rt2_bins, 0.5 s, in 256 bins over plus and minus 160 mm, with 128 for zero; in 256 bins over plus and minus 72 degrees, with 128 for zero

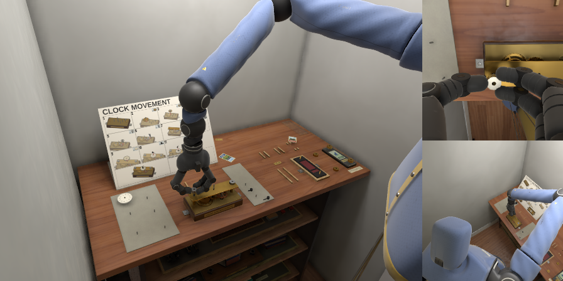R 712 -11 954, -1 -1 -100, -59 -81 1, 9, tips 0 -18 158, 15 13 160, -15 14 160. Base. Camera 293 613 1630, 42 -74 -53, -86 -52 4

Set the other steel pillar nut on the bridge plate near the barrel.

0 128 128 124 127 128 128 255 128 128 128 128 128 128 128 128 128 128 128 128
